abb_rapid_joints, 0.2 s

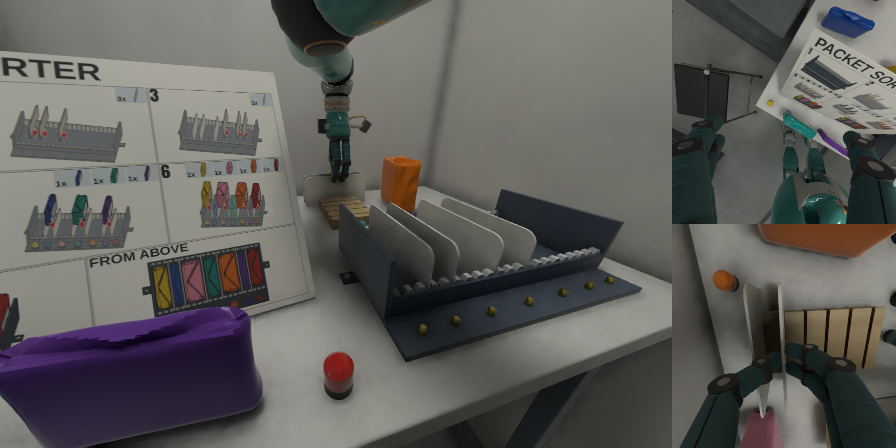R joints 102 19 103 56 95 91 -25, 577 -475 81, -1 0 -100, -88 48 1, 1, tips 0 -10 146, 12 8 147, -12 8 147. L joints 121 58 -65 79 -72 113 -36, 507 169 357, 0 0 -100, 0 -100 0, 126, tips 0 75 145, 12 -74 147, -12 -74 147. Torso joints 447. Base. Head -45 24. Camera 171 -65 203, 65 -64 -41, -71 -71 0
T_ROB_R: MoveAbsJ [102.4,18.7,103.0,56.1,95.1,91.1,-25.1], vmax, fine, tool0;
T_ROB_R: g_MoveTo 0.6;
T_ROB_R: Set_thumb [0.0,-9.8,145.6];
T_ROB_R: Set_index [11.5,8.1,146.8];
T_ROB_R: Set_middle [-11.5,7.7,146.9];
T_ROB_L: MoveAbsJ [120.8,57.7,-65.2,79.1,-72.1,112.5,-36.1], vmax, fine, tool0;
T_ROB_L: g_MoveTo 126.1;
T_ROB_L: Set_thumb [0.0,75.1,145.4];
T_ROB_L: Set_index [11.5,-74.1,146.5];
T_ROB_L: Set_middle [-11.5,-74.1,146.5];
Set_torso [447.4];
Set_base [0.0,0.0,0.0];
Set_head [-44.9,24.1];

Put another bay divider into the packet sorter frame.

T_ROB_R: MoveAbsJ [103.8,19.0,102.3,56.5,94.3,92.6,-25.3], vmax, fine, tool0;
T_ROB_R: g_MoveTo 0.0;
T_ROB_R: Set_thumb [0.0,0.1,140.6];
T_ROB_R: Set_index [11.5,1.1,142.8];
T_ROB_R: Set_middle [-11.5,-0.8,142.9];
T_ROB_L: MoveAbsJ [120.8,57.8,-65.2,79.2,-72.1,112.5,-36.1], vmax, fine, tool0;
Set_base [0.0,0.2,0.0];
